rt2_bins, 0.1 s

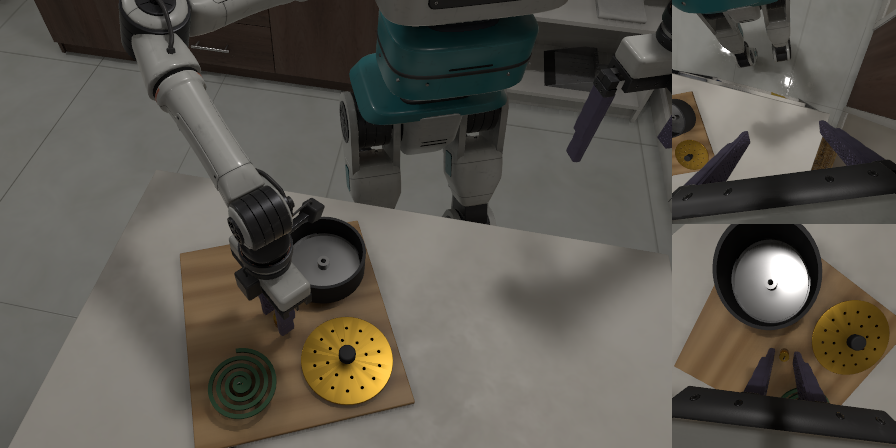R 485 -405 34, 0 0 -100, 89 46 0, 34. L 428 103 261, 0 0 -100, 0 100 0, 128. Base. Camera 881 -391 813, -57 11 -81, 19 98 0

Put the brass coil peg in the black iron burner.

0 128 128 128 128 128 128 255 128 128 128 128 128 128 0 128 128 128
